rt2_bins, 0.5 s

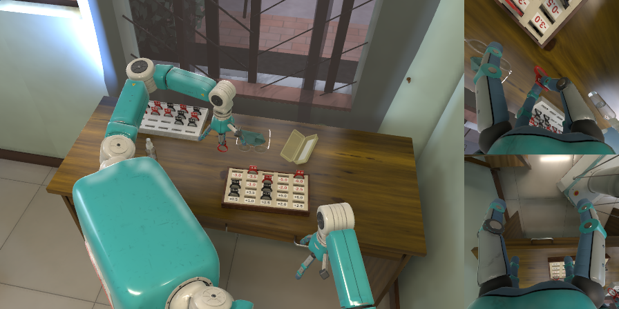R 397 -278 181, 0 0 -100, 0 100 0, 126, tips 0 -73 123, 72 0 123, 0 72 123, -72 0 123. L 428 281 138, -1 0 -100, -64 -77 0, 0, tips 0 7 123, 76 0 121, 0 -6 123, -80 0 120. Base. Camera -80 -592 1197, 35 56 -75, 85 -53 0

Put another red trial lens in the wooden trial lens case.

0 128 128 128 128 128 128 0 128 128 128 128 128 128 128 128 128 128 128 128 142 78 110 127 127 130 255 128 128 128 128 128 128 128 128 128 128 128 128 128 128 128
